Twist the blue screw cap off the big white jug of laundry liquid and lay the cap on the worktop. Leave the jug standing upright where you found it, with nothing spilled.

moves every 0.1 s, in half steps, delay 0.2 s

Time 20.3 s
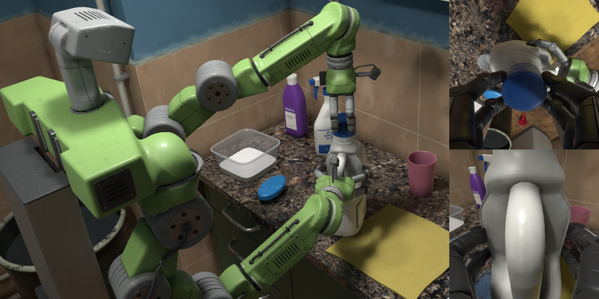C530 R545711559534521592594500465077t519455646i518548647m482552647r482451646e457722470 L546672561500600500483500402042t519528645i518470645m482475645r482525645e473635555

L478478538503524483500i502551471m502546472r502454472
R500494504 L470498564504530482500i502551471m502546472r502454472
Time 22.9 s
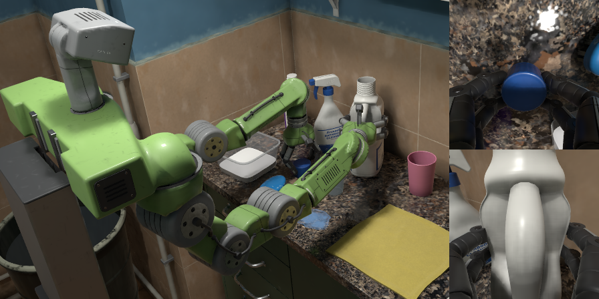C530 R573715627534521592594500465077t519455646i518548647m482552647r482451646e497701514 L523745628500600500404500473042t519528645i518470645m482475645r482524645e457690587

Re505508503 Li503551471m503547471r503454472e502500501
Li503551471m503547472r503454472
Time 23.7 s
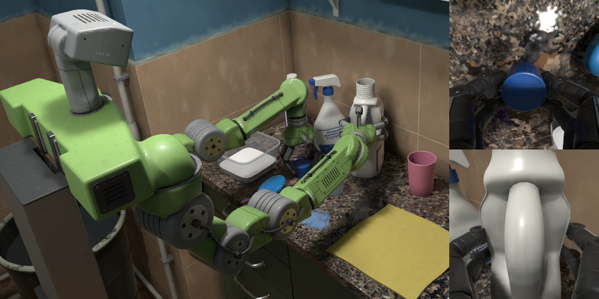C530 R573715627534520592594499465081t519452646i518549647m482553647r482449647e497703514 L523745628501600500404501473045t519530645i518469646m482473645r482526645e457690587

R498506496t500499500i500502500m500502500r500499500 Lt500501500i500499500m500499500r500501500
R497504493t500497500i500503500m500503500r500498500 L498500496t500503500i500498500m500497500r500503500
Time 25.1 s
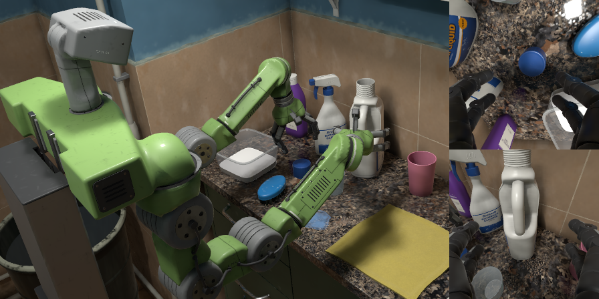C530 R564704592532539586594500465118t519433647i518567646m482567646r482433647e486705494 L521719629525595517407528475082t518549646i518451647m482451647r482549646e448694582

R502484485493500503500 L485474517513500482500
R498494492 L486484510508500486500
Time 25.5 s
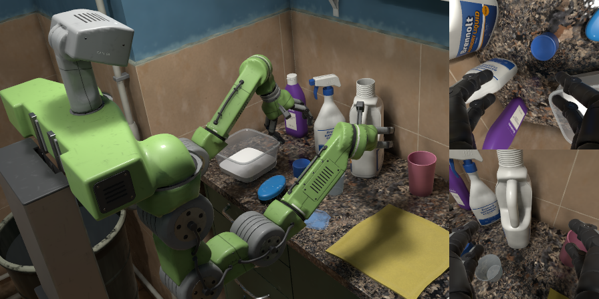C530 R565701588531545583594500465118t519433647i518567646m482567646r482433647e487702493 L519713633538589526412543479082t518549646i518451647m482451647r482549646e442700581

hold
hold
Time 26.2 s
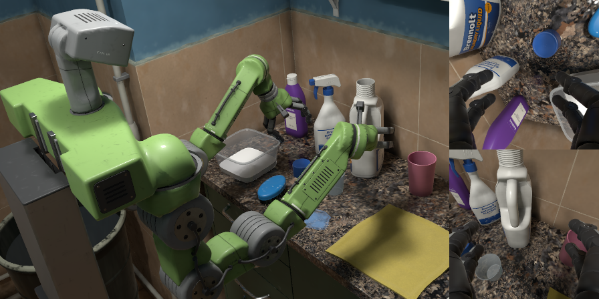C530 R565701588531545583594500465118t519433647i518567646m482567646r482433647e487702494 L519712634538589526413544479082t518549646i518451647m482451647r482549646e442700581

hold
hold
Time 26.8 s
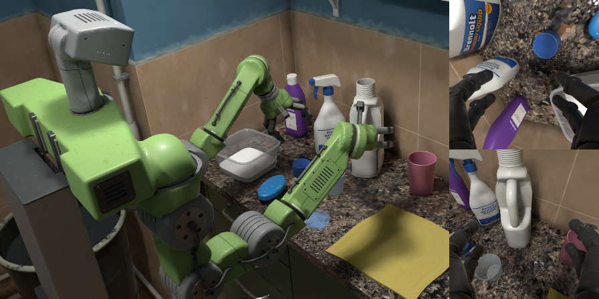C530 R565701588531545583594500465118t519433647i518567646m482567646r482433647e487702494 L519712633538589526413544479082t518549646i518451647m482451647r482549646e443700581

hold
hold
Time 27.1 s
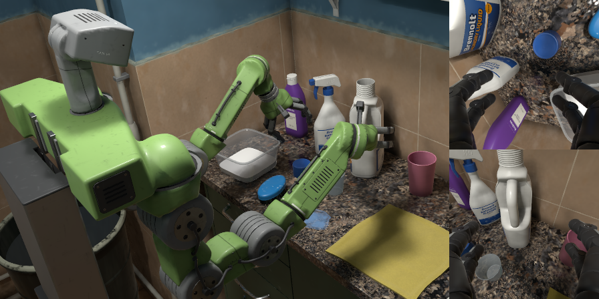C530 R565701588531545583594500465118t519433647i518567646m482567646r482433647e487702494 L519712633538589526413544479082t518549646i518451647m482451647r482549646e443700581

done
